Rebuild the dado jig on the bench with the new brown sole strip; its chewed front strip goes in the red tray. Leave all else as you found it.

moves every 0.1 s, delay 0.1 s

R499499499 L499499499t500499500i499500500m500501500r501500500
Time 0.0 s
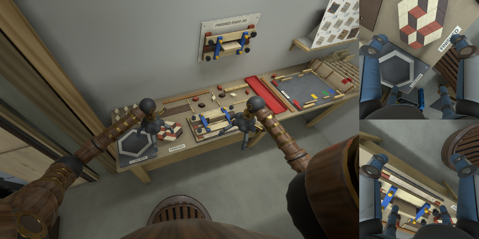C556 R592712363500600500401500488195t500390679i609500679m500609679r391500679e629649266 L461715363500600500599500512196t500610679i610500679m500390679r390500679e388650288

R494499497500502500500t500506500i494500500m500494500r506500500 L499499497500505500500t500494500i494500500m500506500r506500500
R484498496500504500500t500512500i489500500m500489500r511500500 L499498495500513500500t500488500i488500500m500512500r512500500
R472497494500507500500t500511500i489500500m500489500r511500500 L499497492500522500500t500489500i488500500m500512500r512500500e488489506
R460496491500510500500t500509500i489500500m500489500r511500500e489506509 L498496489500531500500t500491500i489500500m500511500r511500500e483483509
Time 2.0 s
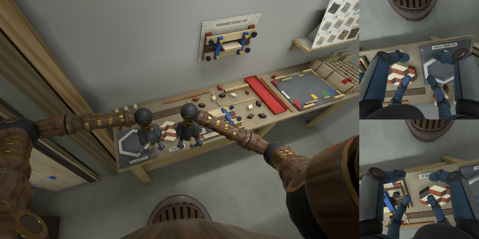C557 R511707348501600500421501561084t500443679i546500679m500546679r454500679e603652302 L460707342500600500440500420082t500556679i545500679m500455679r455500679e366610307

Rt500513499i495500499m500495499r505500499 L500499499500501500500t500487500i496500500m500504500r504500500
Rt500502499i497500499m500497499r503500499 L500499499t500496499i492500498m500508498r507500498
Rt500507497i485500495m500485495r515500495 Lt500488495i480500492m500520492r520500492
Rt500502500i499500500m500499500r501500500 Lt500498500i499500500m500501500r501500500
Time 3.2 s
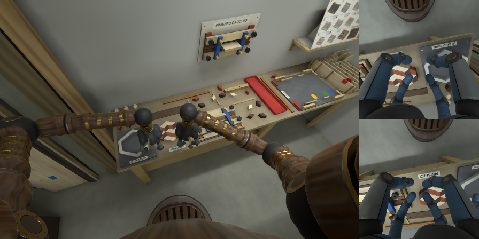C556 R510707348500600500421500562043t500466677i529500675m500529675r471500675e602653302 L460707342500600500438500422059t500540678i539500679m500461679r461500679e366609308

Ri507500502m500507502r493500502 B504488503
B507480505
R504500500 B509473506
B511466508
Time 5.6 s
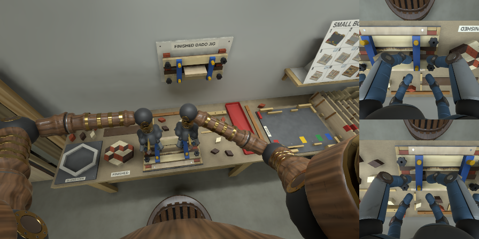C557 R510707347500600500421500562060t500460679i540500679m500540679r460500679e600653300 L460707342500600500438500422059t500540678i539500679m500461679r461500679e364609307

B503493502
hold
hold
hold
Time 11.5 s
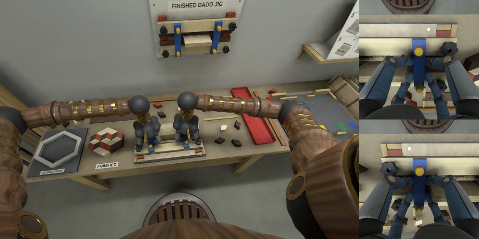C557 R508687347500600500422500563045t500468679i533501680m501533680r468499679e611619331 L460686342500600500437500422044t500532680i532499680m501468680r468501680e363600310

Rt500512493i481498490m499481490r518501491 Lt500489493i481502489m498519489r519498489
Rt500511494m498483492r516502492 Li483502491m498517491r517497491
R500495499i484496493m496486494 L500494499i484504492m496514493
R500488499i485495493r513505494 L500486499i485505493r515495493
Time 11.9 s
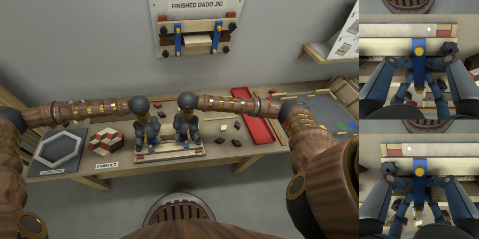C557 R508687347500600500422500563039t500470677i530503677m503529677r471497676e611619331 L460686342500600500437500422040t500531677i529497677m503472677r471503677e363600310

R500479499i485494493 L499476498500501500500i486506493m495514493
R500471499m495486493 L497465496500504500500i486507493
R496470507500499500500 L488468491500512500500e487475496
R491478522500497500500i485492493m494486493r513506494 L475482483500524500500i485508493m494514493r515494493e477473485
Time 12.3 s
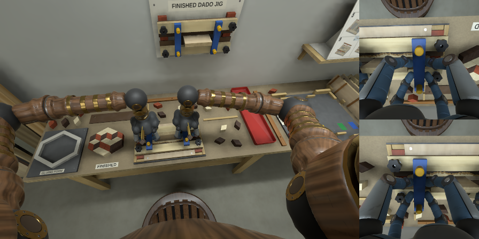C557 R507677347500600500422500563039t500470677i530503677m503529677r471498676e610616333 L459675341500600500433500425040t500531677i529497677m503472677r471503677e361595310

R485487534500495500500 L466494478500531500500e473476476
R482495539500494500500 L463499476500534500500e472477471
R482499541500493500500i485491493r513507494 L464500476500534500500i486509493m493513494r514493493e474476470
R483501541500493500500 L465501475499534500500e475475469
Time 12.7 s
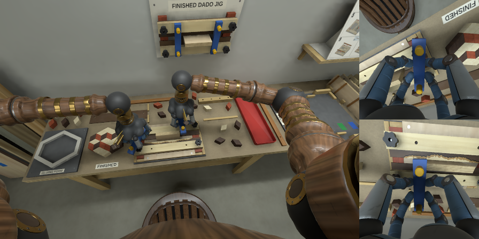C557 R501672363500600500417500556039t500470677i530502677m502529677r471498676e604610340 L445672332500600501407500464040t500531677i529498677m503472677r471502677e350583301

R484501541501494500500 L465500475499534501500e477473469
R483500541501494501500i485490493m493487494r513508494 L465500476500534501500t500489495i486510493m492513494r514492493e480473468
R483501541501494501500 L466500476500534500500e481470466
R484502541502494500500 L466500476499534500500i486511493m491513494e483470466
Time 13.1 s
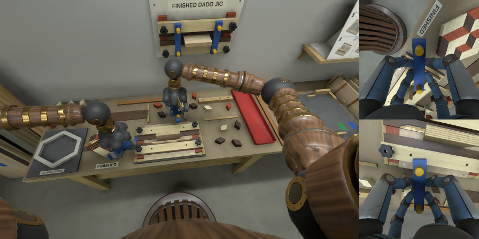C557 R494673381500600499412501548039t500470677i530502677m502529677r471498676e594605347 L429673322500600501401500515040t500531677i529498677m502472677r471502677e339572286

R486510535502494500500i485489493m492487494r513509494 L467505477499532500500e488476469
R490522526501495501500 L470515479500529500500e492485474
R495531515i485488492m491487494 L478526485500521501500i486512493r515491493
R500535506 L490535492500511501500
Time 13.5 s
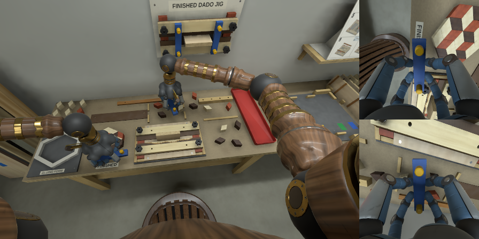C556 R488679396500600499409500541039t500470677i530502677m502529677r471498677e583603351 L415678313500600500418500558040t500531677i529498677m502471677r471502677e333561271

R502532501e494513496 L499535497t500489494m490513493
R502525499e495509497 L501528499
R501514499t501511495m490487494r513510494 L501517499m489513493r515490492
R501506498501500500500
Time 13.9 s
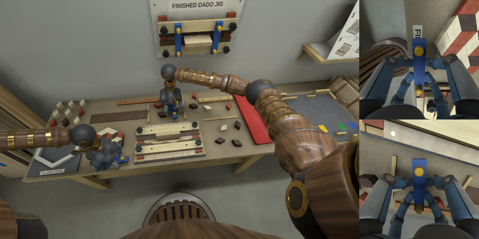C557 R488692396500600499409500541040t500470677i530502677m502529677r471498677e580609349 L413692311500600500422500562040t500531677i529498677m502472677r471502677e332570270

R501500498
hold
hold
Rt501511495m489487494r513511494 Lm488513494r515489493
hold
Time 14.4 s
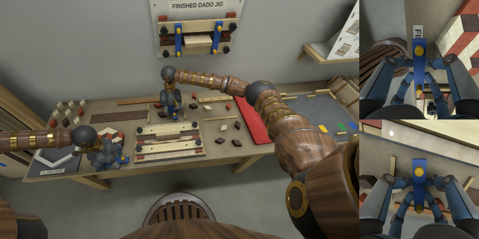C557 R488693396500600500409500541040t500470677i530502677m502529677r471498677e580609349 L413693312500600500422500562040t500531677i529498677m502471677r471502677e332572271

hold
L502499499
Lt501489495m487514493r515488492
Rt501511494m488486493r513512493
hold
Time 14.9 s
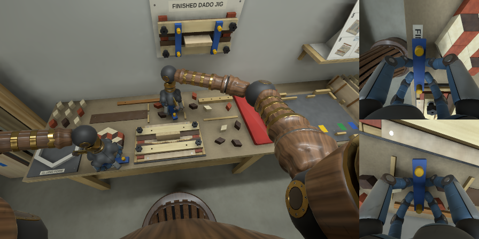C557 R488693396500600500409500541040t500470677i530502677m502529677r471498677e580609349 L414693312500600500422500562040t500531677i529498677m502471677r471502677e332572271

R501500499 L501500500
R501507499 L501507499
R501514499 L501514499
R501517499 L500516499
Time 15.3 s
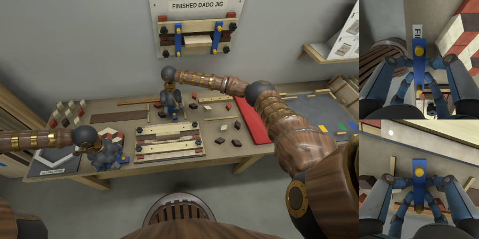C557 R488694396500600500409500541040t500470677i530502677m502529677r471498677e580610349 L414694312500600500422500562040t500531677i529498677m502471677r471502677e333573271

R502515500 L501515499
R502508499 L501508499
R501502498 L501502499
hold
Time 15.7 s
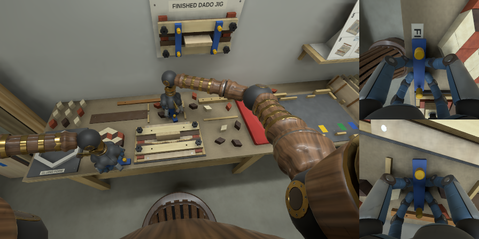C557 R488701396500600500409500541040t500470677i530502677m502529677r471498677e579613347 L414701312500600500422500562040t500531677i529498677m502471677r471502677e333578271

R501499499
hold
Rt501506498i492496497m496492497r508504497 Lt500494497i492504496m496508496r509496496
Rt500501500i499499500m499499500r501501500 Lt500499500i499501500m499501500r501499500
Rt500499500i501500500m500501500r499500500 Lt500501500i501500500m500499500r499500500
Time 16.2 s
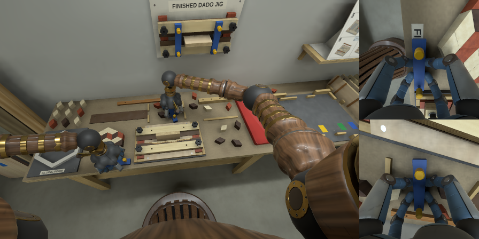C557 R488701396500600500409500541040t500470677i530502677m502529677r471498677e579613347 L414701312500600500422500562040t500531677i529498677m502471677r471502677e333578272

Rt500498500i501499500m499502500r498501500 Lt500502500i501501500m499498500r498499500
Rt500498499i502499499m499502499r498501499 Lt500502500i502501500m499498500r498499500
Rt500497500i502499500m499503500r497501500 Lt500503500i503501500m499497500r497499500
Rt500497500i504498500m499504500r496501500 Lt500504500i504501500m499496500r496499500
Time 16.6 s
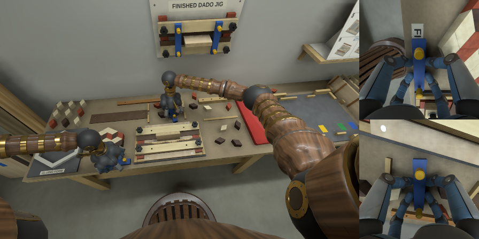C557 R488701396500600500409500541045t500467677i532503677m502532677r468497677e579613347 L414701312500600500422500562046t500534677i531497677m502469677r468503678e333578272

Rt500497500 Li504501500r496499500
Rt500499500i502499500m500501500 Lt500501500m499497500r496499500
Rt500498501i503499501m499503501r497501501 Lt500501501i504501501m499496501r496499501
R501495499t500498501i503499501m499504501r496501501 L501496500t500502501i504502501m499496501r497499501
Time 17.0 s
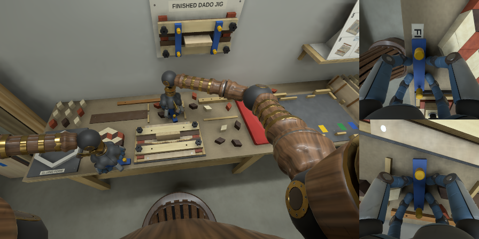C557 R488701396500600500409500541051t500464677i535501677m502535677r465498677e579613347 L414701312500600500422500562053t500537677i535498677m501465677r464501678e333578272

R501485499t500497501i503499501e500492504 L501490500t500502501r497499501
R501474499i503499501m499503501r497501501e502486506 L501482499m499498501
R502464499500502500500e503484507 L501474499t500501501m499498501
R503458497500511500500e504485506 L501469499500504500500i501500501
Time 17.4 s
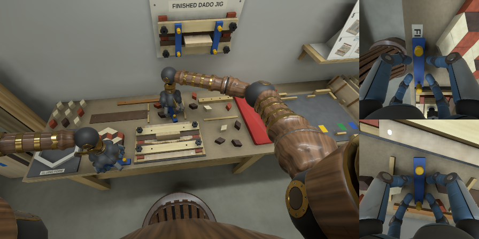C557 R488693396500600500409500541058t500461678i539500678m500539678r461499678e580610348 L414695312500600500422500562058t500539678i539500678m500461679r461501678e333575271

R505455493500526500500e506490503 L501467499500512500500
R510463484500537500500e512498498 L502467500500522500500
R520480469499540500500e523511489 L505469501500530500500
R527494459499539500500e529522481 L512475504500535500500
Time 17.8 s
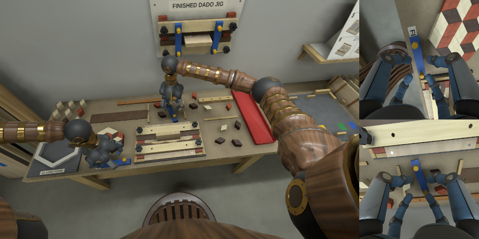C557 R491676391500600501434499575058t500461678i539500679m500539679r461500678e586606349 L414681312500600500439500579060t500539679i540500679m500460679r461500678e333560273

R530499456499538500500e530527477 L521484508499537500500
R529501455499538500500e528528475 L527493511499538500500
R528501455499538500500 L531497513500538500500
R528501455499537500500 L532498514500537500500
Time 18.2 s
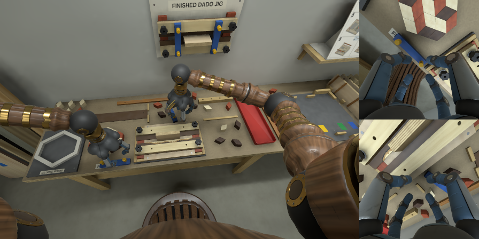C556 R502675373499600501486499599058t500461678i539500679m500539679r461500678e599616339 L423675316500600500492500600060t500539679i540500679m500460679r461500678e340547286

R528500456499536499500e521529468 L532499513500536500500
R527500456499536499500e524514475 L532499512500535500500
R526500456499536500500e529498481 L531499513500535500500
R527501457499535500500e531492483 L529501512500535499500
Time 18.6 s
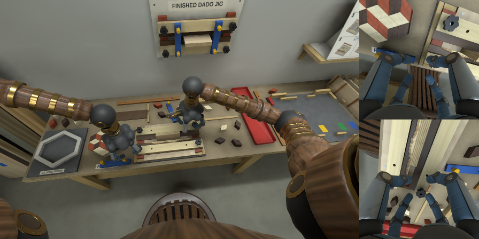C557 R514675354499600501540499592058t500461678i539500679m500539679r461500678e610627325 L437675322499600500545500589060t500539679i540500679m500460679r461500678e353544304

R527502458498535500500e531491482 L523506509500534499500
R524504461498535500500e529486486 L516512506500531500500
R516513472499532500500e522483493 L509515503501526500500
R508521484499527500500e511496492 L503517500501521499500
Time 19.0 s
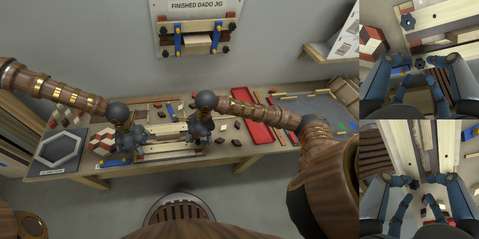C556 R524676337499600501581500559058t500461678i539500679m500539679r461500678e624623317 L445679326499600500583501556060t500539679i540500679m500460679r461500678e364543317

R502522493499520500500e502510490 L499515499500517499500
R500517497499514500500 L499511499500512500500
R500509499 L499505499500506500500
hold
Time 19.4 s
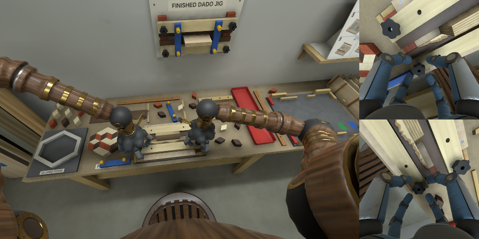C557 R526684335500600500594500534058t500461678i539500679m500539679r461500678e627624313 L446684326500600500593500536060t500539679i540500679m500460679r461500678e368546320

R500500499500500500500
hold
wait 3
R499499499 L499500498
hold
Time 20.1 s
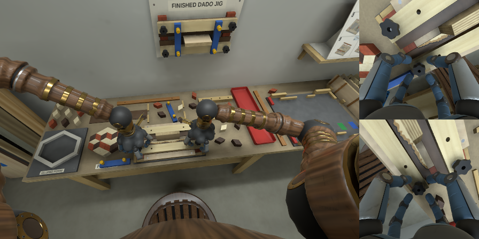C556 R525685335500600500594500534058t500461678i539500679m500539679r461500678e627625313 L446685326500600500593500536060t500539679i540500679m500460679r461500678e368546320

hold
Lt500499500i499500500m500501500
Rt500505500i494500500m500494500r505500500 Lt500493500i493500500m500507500r505500501
R500500499500499500500t500510500i489500500m500489500r511500500 L501499499t500488500i488500500m500512500r511500501
Rt500511500i488500500m500488500r511500500 L501499499501499500500t500487500i487500500m500513500r512500500
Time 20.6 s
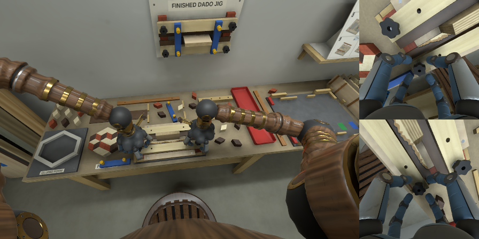C556 R525685335500600500594500534057t500462678i539500679m500539679r461500679e627625313 L445685326500600500593500536056t500538679i538500679m500462679r461500679e367546320

Rt500511500i488500500m500488500r512500500 Lt500487499i487500499m500513499r514500499
R500499498500499500500t500511500i488500500m500488500r512500500 L500500499500499500500t500498499i497500499m500503499r504500499
Rt500502499i494500498m500495498r505500498 Lt500495497i492500496m500509496r509500496
Rt500506496i489500493m500489493r510500494 L500500499500499500500t500490494i485500492m500515492r514500492
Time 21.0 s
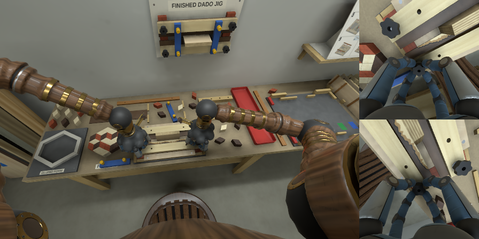C556 R525685335500600500594500535031t500475679i525500680m500525680r474500679e627625313 L446685326500600500593500537031t500525679i525500679m500474679r474500679e367546320

R500500499500499500500t500511492i482500488m500482488r517500489 Lt500488494i484500491m500517491r516500491
Rt500513493i481500489m500481489r518500490 Lt500491496i488500494m500513493r512500494
R500498499500496500500t500511494m500483491 L500499499500496500500
R500498499500478500500 L500499499500478500500
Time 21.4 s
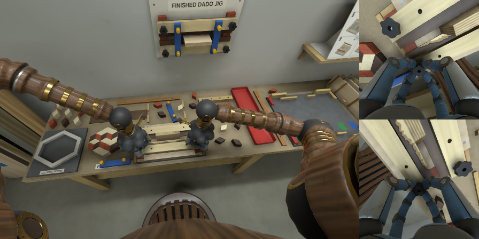C557 R525685334500600500593500536028t500476677i524500678m500524678r476500678e627625313 L446685326500600500593500538029t500524678i524500678m500476678r476500678e367546320

R500498499500459500500i483500491r517501491e504468521 L500499499500459500500
R500498499500450500500m501483491 L500499499500450500500i487500494m500514493r513501494
R500498499500448500500e502461524 L500499499500448500500t500489494i484500492m500517491r516501492
R500498498500448500500 L500499499501448500500t500487493i482500491m500519490r518501491
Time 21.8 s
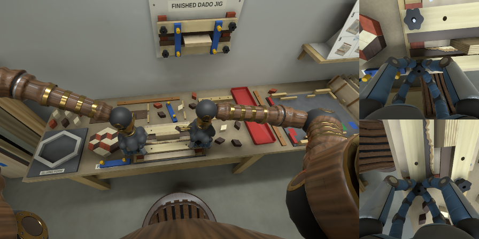C557 R525685335500600500563500578028t500476677i524500678m500524678r476499678e628614320 L446685326500600500561500579029t500524678i524500678m500475678r475500678e361554316

R500498499500448500500e498462522 L500499499501448500500
R500498499500449500500 L500499498500448500500t500488494
R500498499500449500500e495464519 L500499499500448500500
R500498499500448500500i483499491 L501499499500448500500e492527488
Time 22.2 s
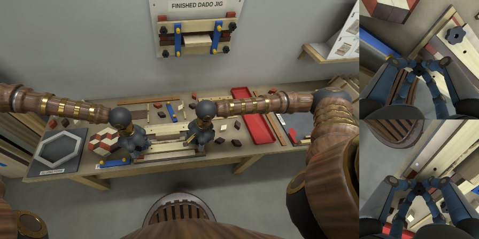C557 R525685334500600500489500599028t500476677i524500678m500524678r476500678e628598329 L446685326500600500487500599028t500523678i524500678m500476678r476500678e354567309

R500498499500448500500 L501499499500448500500
R500498499499448500500 L500499499500449500500
R500498499499448500500e489466515 L500499498500449500500
R500498499500448500500 L501499499500448500500
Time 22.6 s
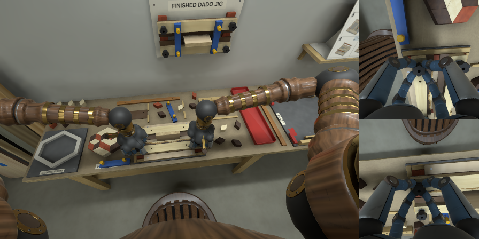C557 R525685334500600500421500562028t500476677i524500678m500524678r476500678e624583337 L446685326500600500420500560028t500523678i524500678m501476678r476500678e350580303

R500498499500448500500e486466514 L501499499500448501500
R500498499500448500500 L500499499500448501500
R500498499500448500500 L500499499500448500500
R500498499500449500500e484471510 L500499499501448500500
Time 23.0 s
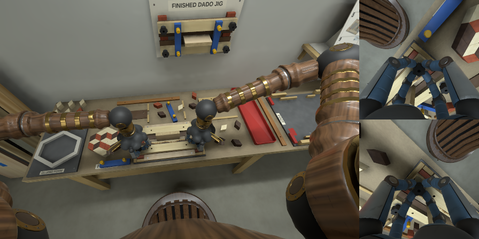C557 R525685334500600500401500487028t500476677i524500678m500523678r476500678e618569343 L446685326500600499401500485028t500524678i524500678m501476678r476500678e349595295

R500498499500449500500 L501499499501448500500
R500498499500448500500e479469509 L501499499500448500500e506533483
R501498499500448500500 L500499499500448500500i482499490m498518490r517501491
R500498499500448500500 L500499499500449501500
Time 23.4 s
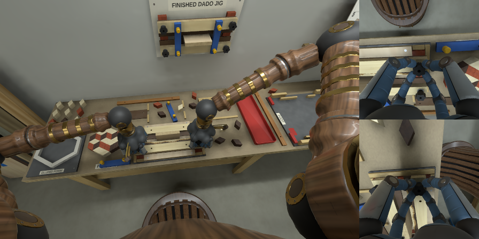C557 R525685334500600500439500420028t500476677i524500678m500523678r476500678e610556347 L446684326500600500442500419028t500524678i524500678m501476678r476500678e350611286

R500498499500448500500e476473507 L500499499501449501500
R500498499500448500500 L501499499501448500500
R500498499500448500500 L500499499501448500500
R500498499500448500500t500511494i483498491m501483491e472474504 L500499499500448500500e521537481
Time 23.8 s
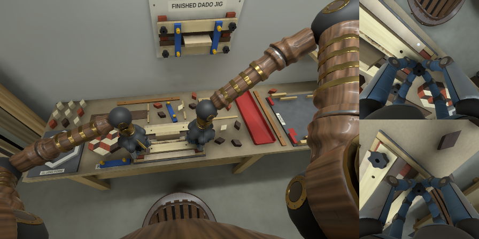C557 R525685334500600500514500401028t500476677i524500678m500523678r476500678e600545350 L446685326500600500516500401028t500524678i524500678m500476678r476501678e355627277

R500498499500448500500 L501499499500448501500
R500498499500449500500e469474503 L500499499500448501500
R500498499500450500500 L500499499501450501500
R500498499501451500500 L500499498501452501500e526528485
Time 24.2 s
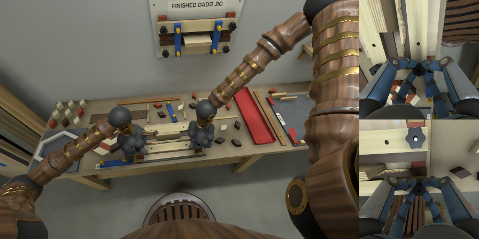C557 R525685334500600500580500441028t500476677i524499678m500523678r476500678e588534352 L446685326500600499582499443028t500524678i524500678m500476678r476501678e365644267

R500498499500463500500 L501499498500464500500e514514494
R500498499500483500500 L501499499500483500500
Lt500487493i483500491m500518491
Lt500489495i486500493m500515493r514501493
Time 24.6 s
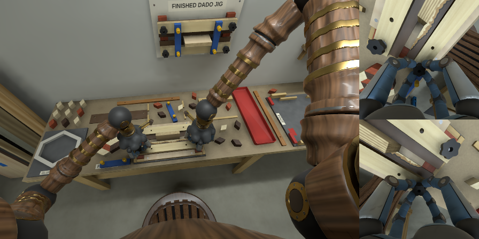C556 R525685335500600500599500489028t500476677i524499678m500524678r476500678e579527352 L446685326501600499600499491028t500524678i523500678m499476678r476501678e373652262

Lt500491496i489500495m500512495r511501495
Lm500512494
Rt500509496i487499493m500487493r513499493 Lt500493497i492500496m500510495r509500496
Rt500503499i495500498m500495498r504500498e503501500 Lt500498499i497500499m500503499r503500499e495495505
Rt500499500i501500500m500501500r499500500e507505500 Lt500501500i501500500m500499500r500500499e491491507
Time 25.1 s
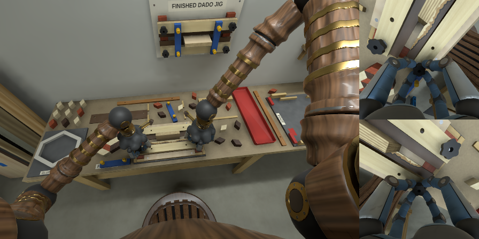C556 R525685335500600500599500489028t500476677i524499678m500524678r476500678e579528352 L446685326500600500600500491029t500524678i524500678m499475678r475501678e372651262

R500498499500501500500t500499500i501500500m500501500r499500500e510507500 L500499499500501500500r499500500e490490508
R501499499500505500500t500498500i502500500m500501500r499500500e513508500 L500500499500505500500t500502499i502500499m500498499r499500499e489488509
R501499499500523500500t500498499i502500499m500501499r498500499e520514500 L500500499500523500500t500502499i502500499m500498499r498500499e481478514
R501499498500543500500t500496499i503500499m500503499r497500499 L500499499500542500500t500506500i505500500m500495500r495500500
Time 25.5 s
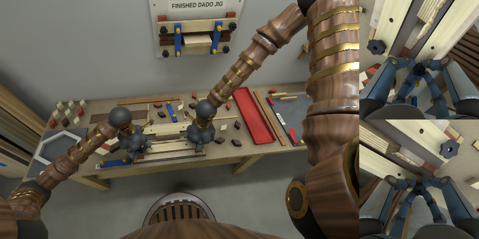C556 R525685335500600500599500486033t500474678i526500678m500526679r474500678e584530352 L446685326500600500599500488033t500526678i525500678m499474678r473501678e368647266

R501500498500551500500t500498500i503500500r497499500 L500499499500551500500i506500501m501495501r494499501e473462523
R500500499500552500500i503500500m500504500r497500500 L501499499500552500500r496499501
R500500499501552500500t500498501i503500501r497500501 L500499499500552499500
R501500499501552500500t500498501m500503501e524525495 L500499499500552499500e482461522
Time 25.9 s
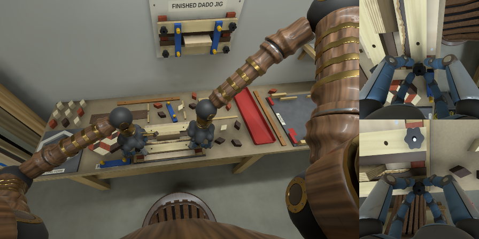C556 R525685335500600500566500425038t500471677i529500678m501529678r471500678e596540351 L446685326499600500567501426043t500531678i531499678m500469679r468500678e357632275

R501499499500552500500t500497501i502500501r498500501 L500499499500552500500t500501500
R500499499500551500500 L501499499499551500500
R500500498500548500500 L500499499499548500500
R500500498501545500500e518525494 L500499499500545499500
